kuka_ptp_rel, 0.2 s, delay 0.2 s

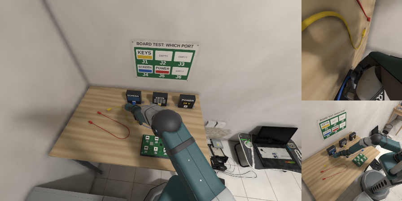R joints -67 66 79 -26 -69, 377 684 22, 75 33 -57, -43 90 -3, 0, tips 18 37 106, 19 51 107, 7 43 72. Torso joints 686. Base. Head 38 51. Camera 0 220 783, 50 39 -77, 61 -79 0

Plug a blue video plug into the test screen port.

PTP_REL {A1 0.15, A2 0.05, A3 -0.31, A4 0.26, A5 -0.06}
